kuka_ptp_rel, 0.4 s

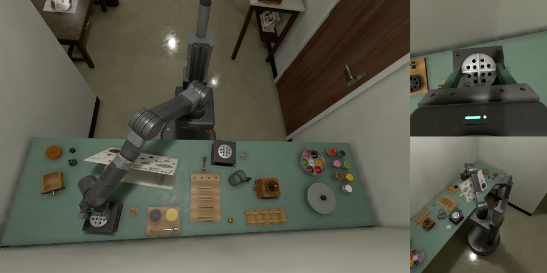R joints 39 68 41 24 45 -45, 689 -495 924, 54 -6 -84, -12 -99 0, 80. Torso joints 512. Base. Camera 688 -121 2003, -37 15 -92, 4 99 14

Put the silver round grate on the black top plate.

PTP_REL {A1 -0.03, A2 -0.04, A3 0.28, A4 0.08, A5 -0.22, A6 -0.10}
GRIP(69.5)
